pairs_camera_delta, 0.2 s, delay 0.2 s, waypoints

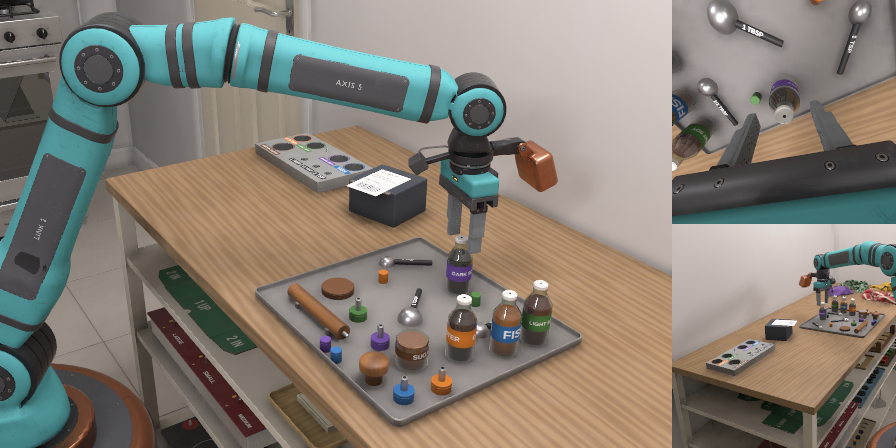R 210 20 1265, 0 90 44, -34 -41 85, 60. Base. Camera 680, 0 -90 -44

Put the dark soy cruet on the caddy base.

position x=-1 y=+41 z=+21 | base forward=+0 left=+0 turn_left=+0.0
